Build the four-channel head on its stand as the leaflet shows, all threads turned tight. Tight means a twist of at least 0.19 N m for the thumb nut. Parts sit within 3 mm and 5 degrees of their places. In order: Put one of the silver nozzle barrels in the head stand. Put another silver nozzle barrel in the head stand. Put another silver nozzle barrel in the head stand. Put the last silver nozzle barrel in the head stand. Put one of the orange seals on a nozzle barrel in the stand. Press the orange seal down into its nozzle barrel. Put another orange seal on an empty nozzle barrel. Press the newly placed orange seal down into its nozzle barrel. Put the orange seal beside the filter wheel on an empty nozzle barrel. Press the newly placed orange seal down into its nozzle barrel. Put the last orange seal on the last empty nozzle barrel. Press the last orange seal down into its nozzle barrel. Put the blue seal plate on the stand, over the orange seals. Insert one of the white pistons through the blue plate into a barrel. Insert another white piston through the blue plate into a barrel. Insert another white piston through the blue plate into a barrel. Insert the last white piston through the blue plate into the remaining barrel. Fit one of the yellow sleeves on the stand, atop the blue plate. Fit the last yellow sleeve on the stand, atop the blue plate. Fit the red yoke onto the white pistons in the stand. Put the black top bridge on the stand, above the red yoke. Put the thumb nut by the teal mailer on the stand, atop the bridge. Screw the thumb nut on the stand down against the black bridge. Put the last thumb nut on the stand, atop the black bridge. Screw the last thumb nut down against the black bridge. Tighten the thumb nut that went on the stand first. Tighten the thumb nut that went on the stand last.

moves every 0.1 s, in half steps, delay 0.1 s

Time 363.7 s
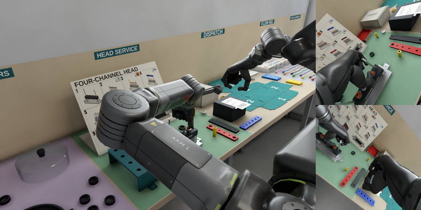C524 R573581459500600500423500564012t517528607i518566608m506543574r490541566l478539559e664565449 L525609444507600503517502401012t518472606i517434608m506457574r490460566l478461559e480551353

L500520497
L501524496
L500528497
L497526498
L498524499t500502505
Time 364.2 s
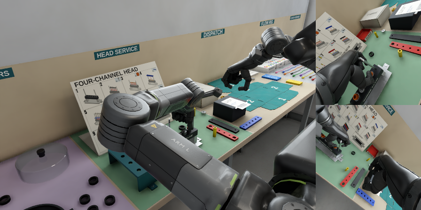C524 R573581459500600500423500564012t517528607i518566608m506543574r490541566l478539559e664564449 L525612444507600504517502402010t517470603i517434608m506457574r490460566l478461559e480553354

Lt500503506
Lt500504506
Lt500504506
L497516498t500505507
L497500498e501492498
L497484498t500506507e504484498
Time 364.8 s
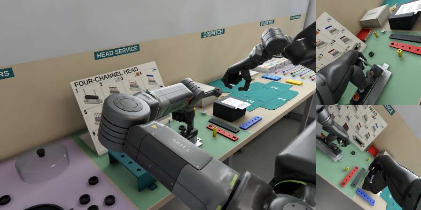C524 R573581459500600500423500564012t517528607i518566608m506543574r490541566l478539559e664565449 L526612444507600503517502401009t517470604i517434608m506457574r490460566l478461559e480553354

L497466498e503482495
L489442492500494500500t500505503e503468485
L474412484502486501500t500500498
L454408475502478501500t500497497
L430418467501470498500t500497497
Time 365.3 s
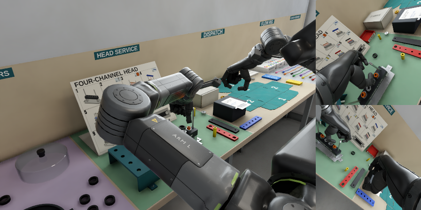C524 R573581459500600500423500564012t517528607i518566608m506543574r490541566l478539559e664565449 L523601444507600503521501402015t517475610i517434608m506457574r490460566l478461559e481547351

L410438461500466497500t500498498
L399458455498464499500e478480445
L393474454500462500500t500499499e479482443
L393482454500460500500
L391492452500460500500
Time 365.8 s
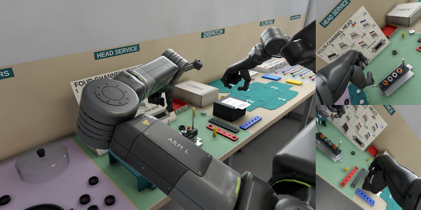C524 R573581459500600500423500564012t517528607i518566608m506543574r490541566l478539559e664565449 L501587435507600505548501412012t517472607i517434608m506457574r490460566l478461559e476540338

L390498451500460500500
L390504451500460500500e481506455
L390508451500458500500e486502458
L391510453500460500500
L391512452500460500500
